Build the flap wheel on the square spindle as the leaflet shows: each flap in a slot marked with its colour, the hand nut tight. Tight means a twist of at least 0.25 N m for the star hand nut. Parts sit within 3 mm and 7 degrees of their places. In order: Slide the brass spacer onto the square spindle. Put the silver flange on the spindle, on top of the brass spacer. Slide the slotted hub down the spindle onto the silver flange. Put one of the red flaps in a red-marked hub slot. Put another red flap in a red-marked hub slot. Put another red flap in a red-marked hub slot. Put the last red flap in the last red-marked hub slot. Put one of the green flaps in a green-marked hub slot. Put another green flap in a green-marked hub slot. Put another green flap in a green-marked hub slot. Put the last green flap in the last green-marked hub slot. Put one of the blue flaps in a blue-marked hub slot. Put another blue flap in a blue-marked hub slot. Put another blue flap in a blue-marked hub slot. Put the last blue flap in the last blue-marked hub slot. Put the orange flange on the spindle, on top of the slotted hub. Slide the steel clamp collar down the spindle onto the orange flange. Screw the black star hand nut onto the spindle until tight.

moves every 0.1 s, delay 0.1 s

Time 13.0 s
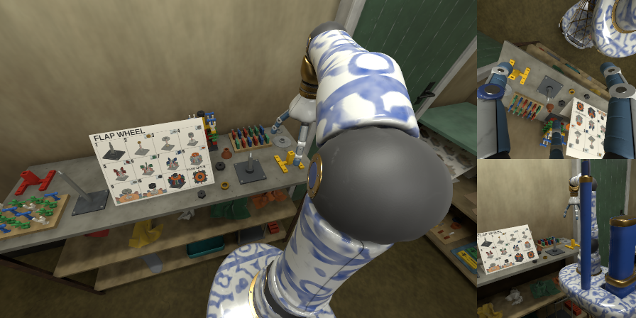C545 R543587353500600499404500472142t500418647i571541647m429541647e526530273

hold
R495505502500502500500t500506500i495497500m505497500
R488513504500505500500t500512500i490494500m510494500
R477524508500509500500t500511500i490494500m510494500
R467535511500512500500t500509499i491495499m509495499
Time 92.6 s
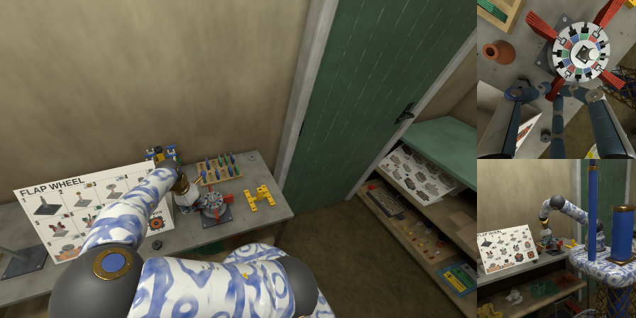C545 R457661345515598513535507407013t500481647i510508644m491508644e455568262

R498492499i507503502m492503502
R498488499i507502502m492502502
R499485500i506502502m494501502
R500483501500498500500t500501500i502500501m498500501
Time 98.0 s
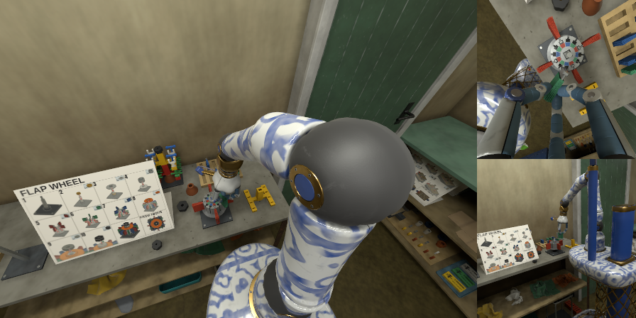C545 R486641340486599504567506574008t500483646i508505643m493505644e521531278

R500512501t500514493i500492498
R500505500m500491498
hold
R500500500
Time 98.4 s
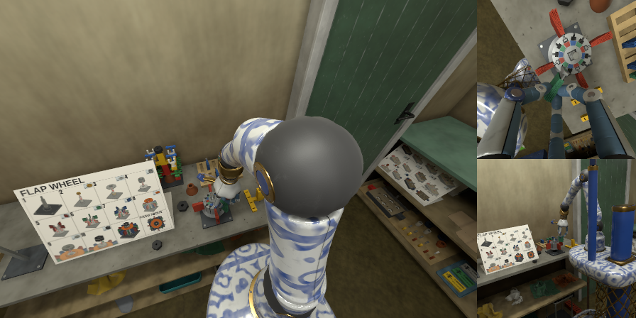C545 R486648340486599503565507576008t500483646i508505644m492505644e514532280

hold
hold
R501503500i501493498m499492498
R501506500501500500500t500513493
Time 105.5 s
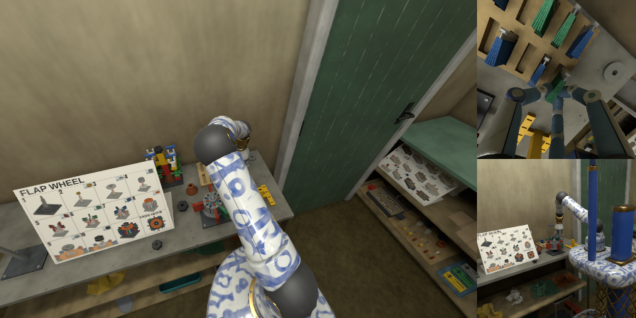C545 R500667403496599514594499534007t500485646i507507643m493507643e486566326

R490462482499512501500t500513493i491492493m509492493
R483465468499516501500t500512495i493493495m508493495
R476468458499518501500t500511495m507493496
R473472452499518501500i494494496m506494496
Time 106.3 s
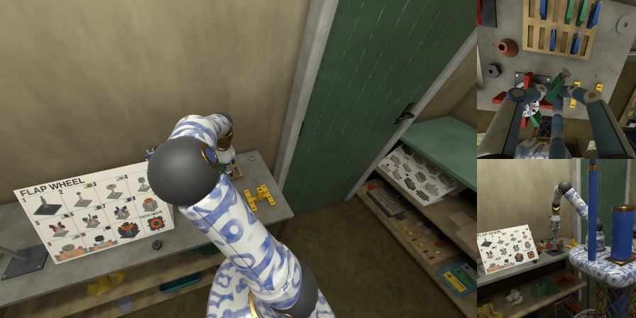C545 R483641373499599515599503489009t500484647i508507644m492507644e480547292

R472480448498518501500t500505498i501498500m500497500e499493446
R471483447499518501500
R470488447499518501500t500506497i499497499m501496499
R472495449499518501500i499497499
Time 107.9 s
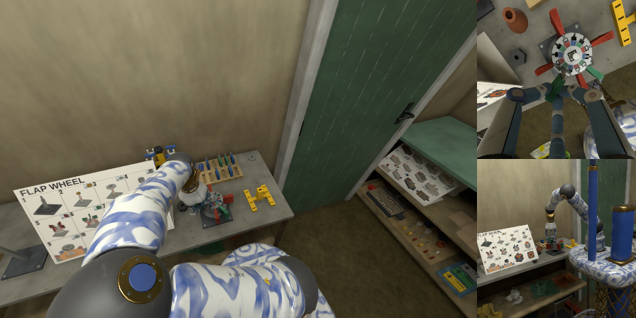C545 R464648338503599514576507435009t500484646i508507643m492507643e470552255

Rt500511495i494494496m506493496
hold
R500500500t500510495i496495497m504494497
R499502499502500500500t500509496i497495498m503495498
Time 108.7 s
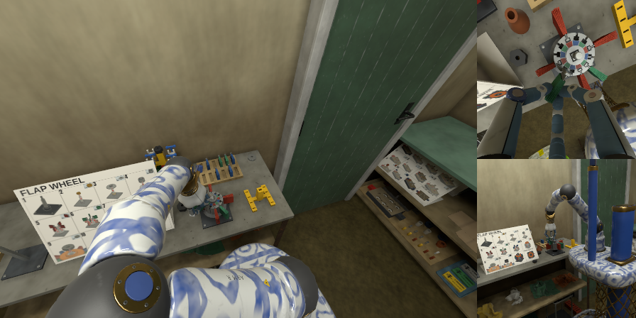C545 R463650338503598517577509436009t500484646i508507644m492507644e470553254

R501507500m501495499
R500505500t500507497i499497499m501496499
Rt500506497i501498500m499497499
Rt500505498i502498501m498497500
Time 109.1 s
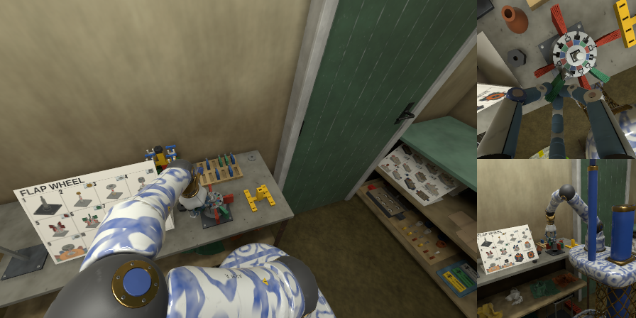C545 R463652338503598517577509436009t500484647i508507644m492507644e469554254

Rt500504498i502499501
R500501500t500505498i501498500m499497500
R500508500
R500516500t500505498m499498500
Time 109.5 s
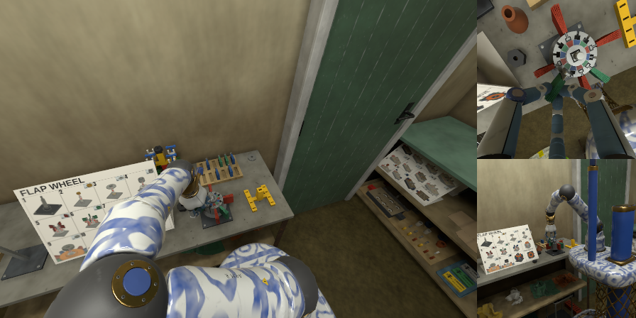C545 R463652338503598517577509436010t500484647i509508644m491508644e469554254

R500520500
R501519500
R501514500500499501500
R500508500
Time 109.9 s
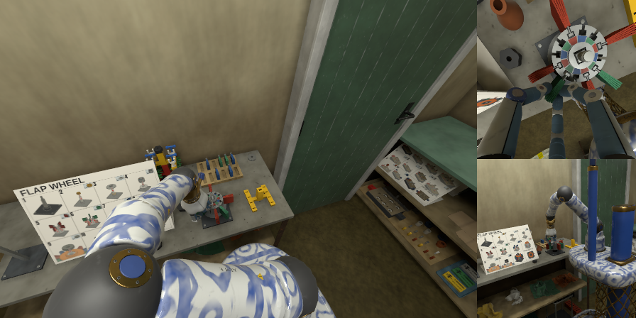C545 R463660338503598517577509437010t500484647i509508644m491508644e466556257

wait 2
R500500500
hold
Rt500504499
Rt500501500i500499500m500499500
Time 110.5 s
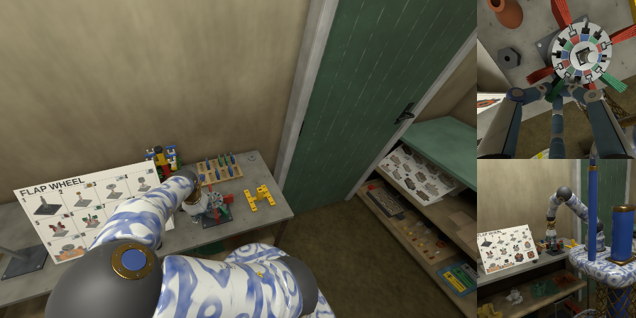C545 R463662338502598517577509437010t500484647i509508644m491508644e466556259

R500500499t500499500i501500500m499500500
R499499499i501501500m499501500
R498499498t500498499i502501500m498501500
R498498498t500498499i503502500m497502500
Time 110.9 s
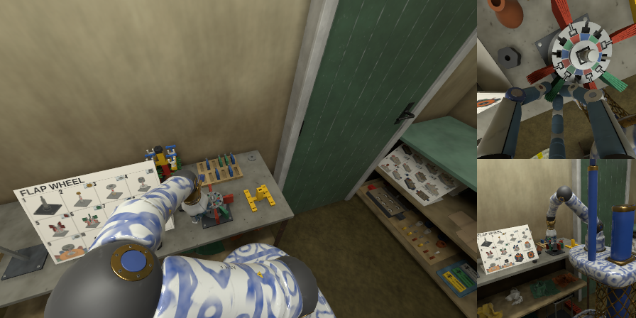C545 R463662337502598517577509437013t500482647i509508644m491508644e466556258

R498496497t500494500i506503501m493503501
R498491498t500495500i508503501m492503501
R499487499t500497500i507502502m493502502
R500485499i505501501m495501501
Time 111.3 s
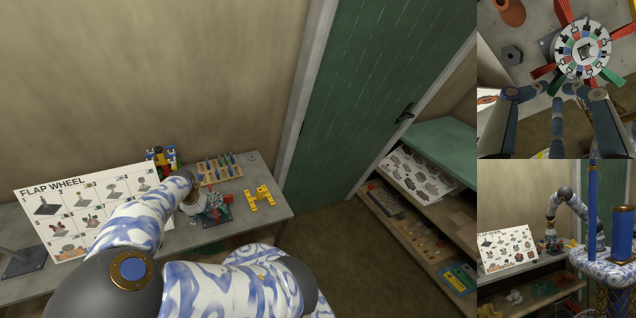C545 R462659337502598518577509437026t500476647i516511645m484511645e467555256

R500483500t500501500i503500501
R500474502500496499500t500505498i496496498m504496498
R502467507500491498500t500502500i500499501m501499501
R505474523500485498500t500506497i493496497m507496497
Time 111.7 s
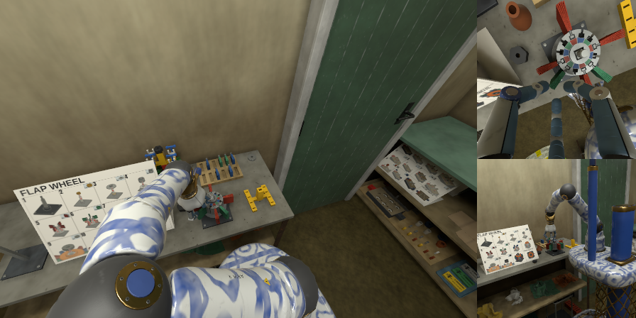C545 R462650337502598518580509440025t500479646i517510645m483510645e470553254

R508487541500482498500t500499501i502501501m498501501
R511498556501480498500i502501501m498501501
R513504563502480498500e495503558
R513508565502480498500e494509560
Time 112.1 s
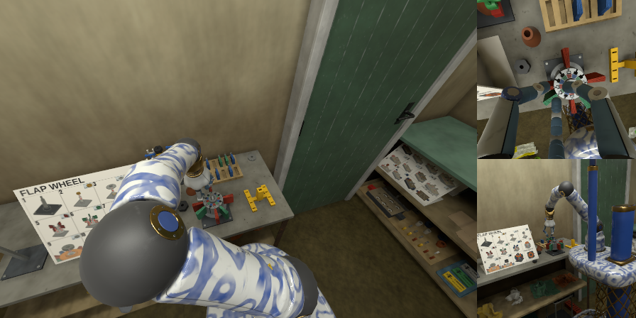C545 R466645355500598518593506463025t500479646i517510646m483510646e473549267

R513510566502480499500e497513561
R513512566502480499500
R513513565503480499500
R513514565503480499500
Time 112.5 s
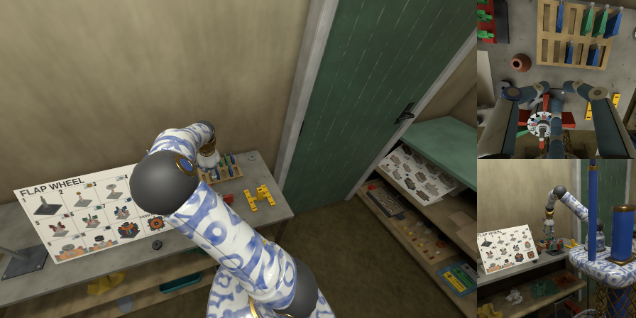C545 R471650382498598519600503491026t500479647i518510647m482510647e471555292

R513514565503480498500
R512516563503480498500
R511519557504480499500
R508522540503483500500
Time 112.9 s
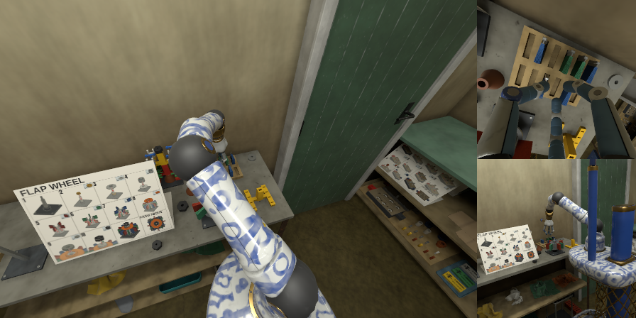C545 R477656409496598520598500520026t500479647i518510647m482510647e475566316

R504523521503488500500
R501519508502493500500
R500512502
R500506500
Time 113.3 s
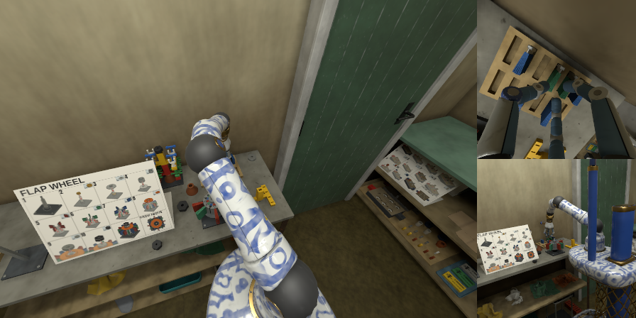C545 R478665417494598521594499535026t500479647i518510647m482510647e480574327

R499503500501500500500
hold
hold
hold
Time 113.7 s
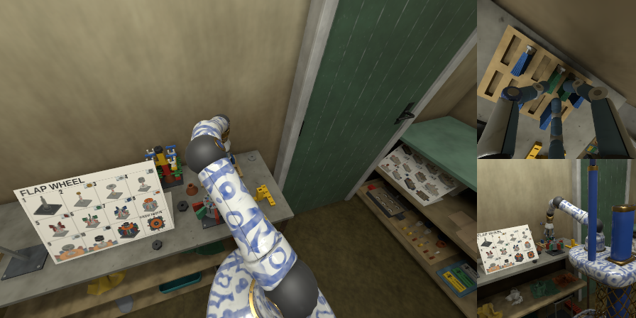C545 R478666417494597522594498535026t500479647i518510647m482510647e479575328

R500510500e497507502
R500519501e496511504
R500518501e498509504
R500510500t500503500i497499500m502499500e499505503
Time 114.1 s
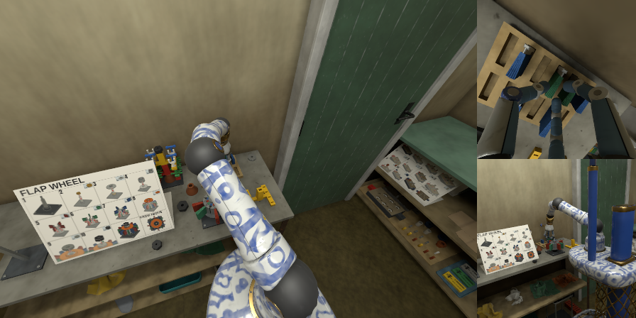C545 R478671417494597522594498535026t500479647i518510647m482510647e479577328

R500505499t500505500i496498500m504498500
Rt500505500i495498500
Rt500504499i495497498m505497498
Rt500512494i485491491m515491491
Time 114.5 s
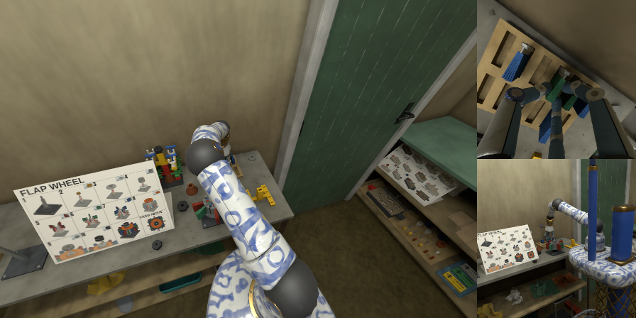C545 R478673417493597522594498535019t500483647i515509647m485509647e478578329

Rt500518490i478487485m522487485
Ri482488488m518489489
R501498500t500518490
R501490500i489488492m511489492
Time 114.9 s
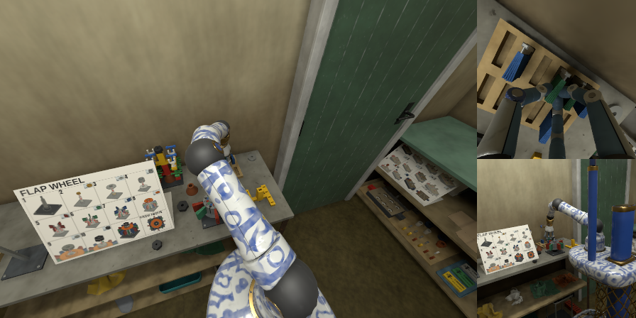C545 R478673417493597522594498535007t500485646i507507643m493507643e478578329

R501481500500498500500t500516491i490488492
R501474496499489498500t500516492i491488493m509489493
R501472490497479496500t500515492i492488493m508489493
R503473477496467494500m507489494
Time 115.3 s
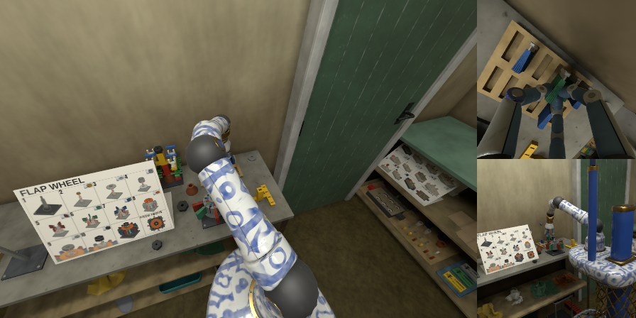C545 R478665416493598520589497545007t500485646i507507643m493507643e479575328

R505474464495459493500t500515493i493488494m506489495
R507475455494454494500i494488494
R507476451493453495500t500514493i495488495m505489495e514467477
R507478449493453497500t500513493i490493493m509493493e516468475
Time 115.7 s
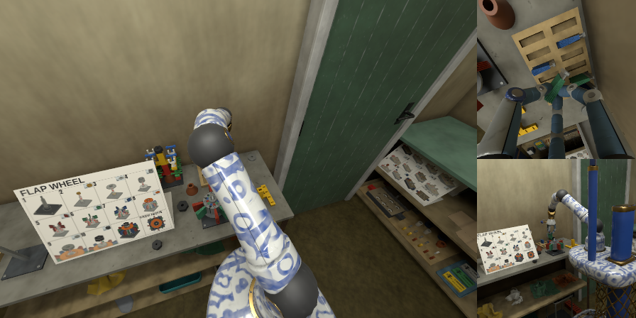C545 R480654401492599509548496587008t500484646i508506644m493506643e485562321

R507478448493453499500t500512494i492494494m507494495e519470475
R507479448494453500500t500511495i493495495m506495496
R507481448494452501500t500510495i494494496m505494496
R506485452493453503500
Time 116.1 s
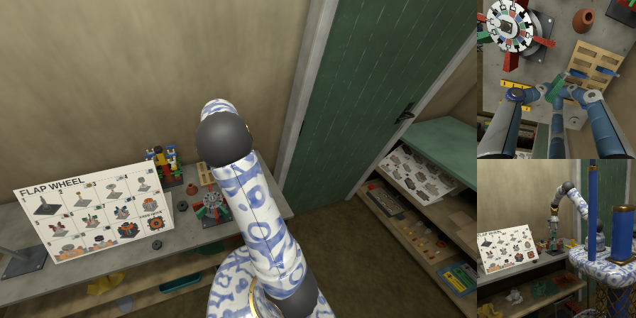C545 R483645379492600496482502598008t500484646i507507643m493507643e492548309

R506490458493454504500i493493495m506493496
R504503473494461505500
R502513487495471504500
R500515497497484502500
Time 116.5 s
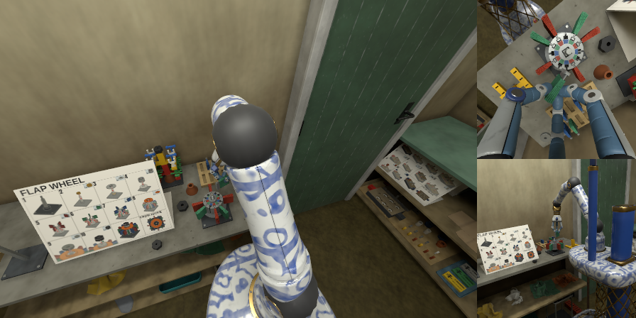C545 R485643364492598483429506571008t500484646i507507644m493507643e501541304

R500510500
R500505499
R500503500
R500501500
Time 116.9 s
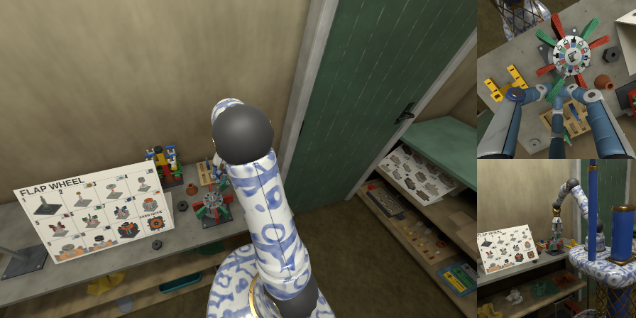C545 R485647363492598481423506564008t500484646i507507644m493507643e500543306

hold
hold
hold
R499503500
R499505500499500501500
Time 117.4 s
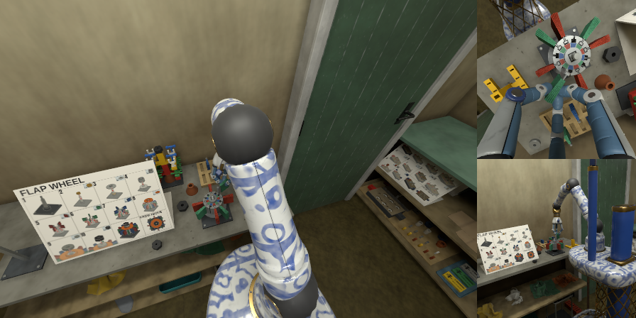C545 R485648363492598481423506564008t500484646i507507644m493507643e500543306

R499506500
R500505500
R501506499
R501507499
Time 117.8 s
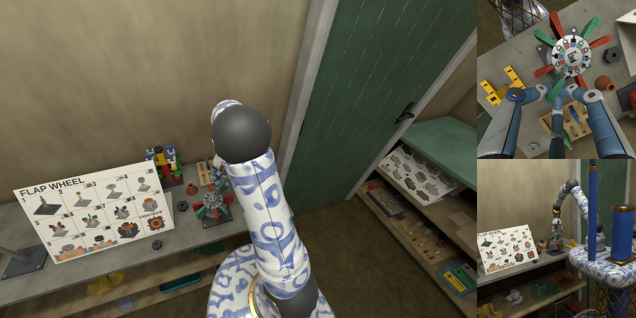C545 R484650363491598480423506564008t500484646i507507644m493507643e499544308

R500505500
hold
hold
hold
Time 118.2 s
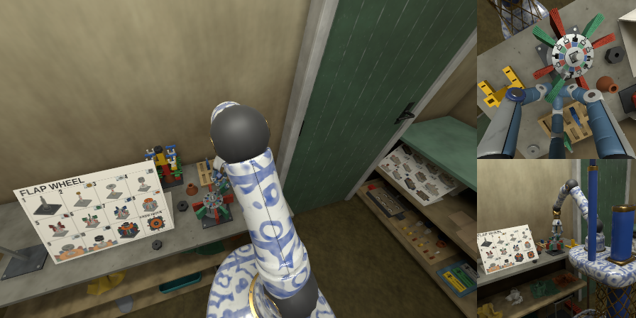C545 R485652363491598480423506564008t500484646i507507644m493507643e499545309

R500508500
R500517500
R500521501e491508508
R499519500500499500500
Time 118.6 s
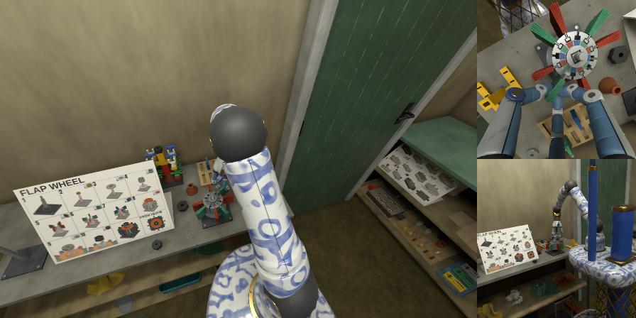C545 R485656363491598480423506564008t500484646i507507644m493507643e498546310

R499514500
R501508500
R501503500
hold
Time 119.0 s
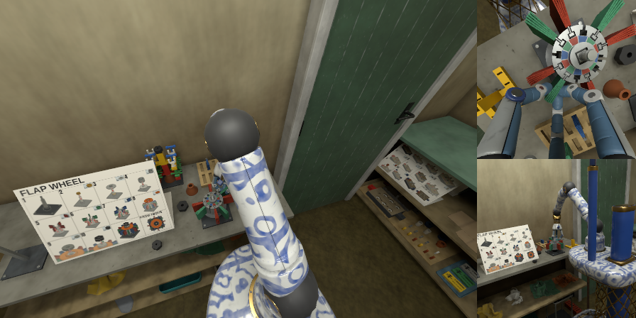C545 R484662363491598480423506563008t500484646i507507643m493507643e496549313

hold
R500500500t500510495i494494496m505495496
Rt500503498i502499500m498499500
R501500501t500495500i510503502m490503502
R502499502t500493501i512505503m487505503
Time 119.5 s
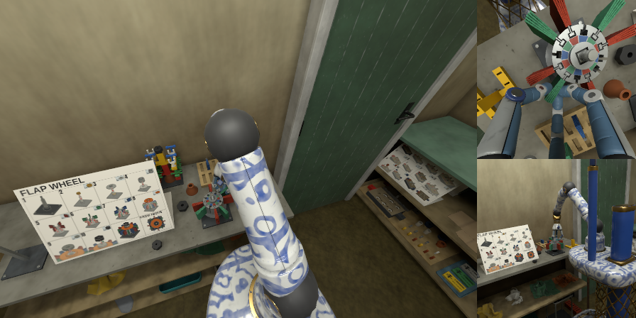C545 R484662363491598480423506563009t500484646i508507644m492507643e496549313

R503497502t500493501i513505503m487505503
R503495502i507503502m493503502
R502492502t500499500i503501501m498501501
R501488502
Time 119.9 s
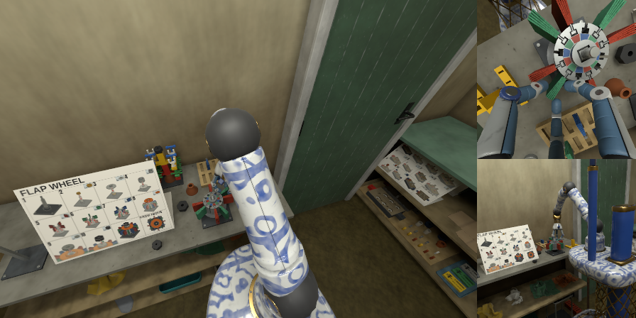C545 R485661364491598480423506563032t500476647i520512647m479512647e496549313

R500484501i499500500
R500483501500502500500t500503500i497499500m502499500
R500481503501510498500t500506498i493496497m507496497
R500480508502521496500t500502500i498499500m502499500
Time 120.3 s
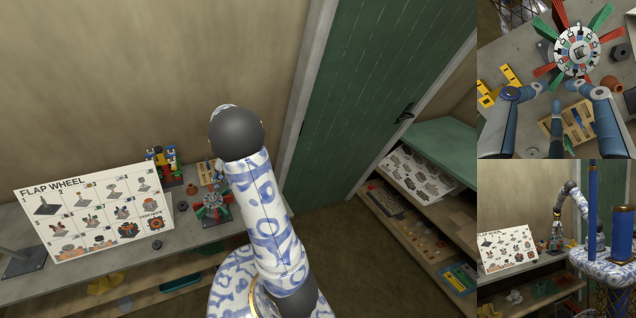C545 R486655365491598480423506564031t500477647i520512647m480512647e498547311

R500487521504533495500
R500496535505542494500i502501501
R500503546505546495500
R500506551505547497500e480523520
